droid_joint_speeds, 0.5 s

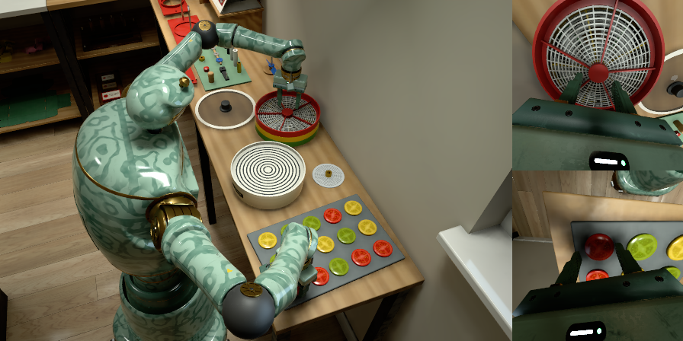R joints -13 114 6 135 112 -71 53, 350 -346 42, 1 0 -100, -30 95 0, 62. L joints 120 40 -115 78 -102 97 -123, 586 284 108, -1 0 -100, -80 60 0, 54. Torso joints 263. Base. Camera 78 -827 1107, 22 63 -75, 94 -33 0

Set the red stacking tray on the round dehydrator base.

[0.00, 0.00, 0.00, 0.00, 0.00, 0.00, 0.00, 0.43, 0.00, 0.00, 0.00, -0.01, 0.00, 0.00, -0.01, 0.51, 0.000, 0.000, 0.000, 0.000]
